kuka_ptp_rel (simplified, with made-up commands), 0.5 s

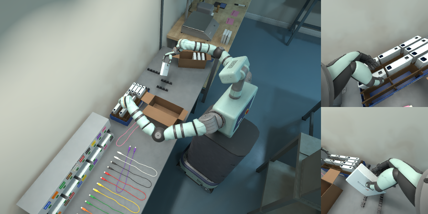R joints 86 49 -59 70 125 -64 60, 631 -65 227, -28 69 -67, 96 20 -21, 18, tips 13 23 105, 21 53 106, 6 54 105. L joints 55 58 -17 69 94 -88 58, 639 378 144, -2 -43 -90, -96 -25 14, 33, tips 12 -16 104, 20 -61 105, 5 -62 105. Torso joints 237. Base. Camera -84 922 1348, 35 -46 -81, -77 -64 3

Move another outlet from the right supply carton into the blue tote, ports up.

R: PTP_REL {A1 2.56, A2 -11.89, A3 -3.56, A4 -3.08, A5 -8.06, A6 14.22, A7 18.80}
R: GRIP(2.9)
R: SET_index({index_x 0.5, index_y -1.4, index_z -0.7})
L: PTP_REL {A1 -2.88, A2 -1.19, A3 5.83, A4 -1.97, A5 12.35, A6 1.88, A7 5.19}
